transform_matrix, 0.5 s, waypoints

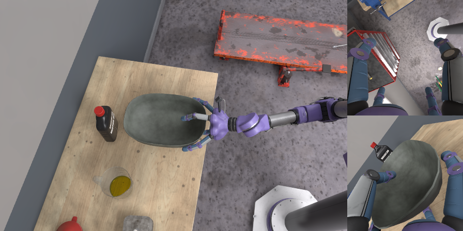R 644 -415 990, 90 -27 -33, -32 10 -94, 105, tips 0 -47 182, 122 4 172, -2 77 177, -119 3 173. L 432 662 1404, 0 0 -100, 0 -100 0, 195, tips 0 110 179, 110 0 179, 0 -110 179, -110 0 179. Camera 707 98 2187, 0 -42 -91, -99 10 -5
right matrix: -0.291 -0.315 0.903 0.644 -0.957 0.095 -0.275 -0.415 0.000 -0.944 -0.330 0.990; gripper: 0.105; thumb: 0.000 -0.047 0.182; index: 0.122 0.004 0.172; middle: -0.002 0.077 0.177; ring: -0.119 0.003 0.173
left matrix: 1.000 0.000 0.000 0.432 0.000 -1.000 0.000 0.662 0.000 0.000 -1.000 1.404; gripper: 0.195; thumb: 0.000 0.110 0.179; index: 0.110 0.000 0.179; middle: 0.000 -0.110 0.179; ring: -0.110 0.000 0.179

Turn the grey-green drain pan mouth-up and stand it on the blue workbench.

right matrix: -0.293 -0.318 0.902 0.609 -0.956 0.088 -0.279 -0.407 0.009 -0.944 -0.330 1.005; gripper: 0.139; thumb: 0.000 -0.077 0.180; index: 0.122 0.003 0.172; middle: 0.003 0.081 0.180; ring: -0.119 0.002 0.173
left matrix: 1.000 0.000 0.000 0.433 0.000 -1.000 0.000 0.662 0.000 0.000 -1.000 1.404
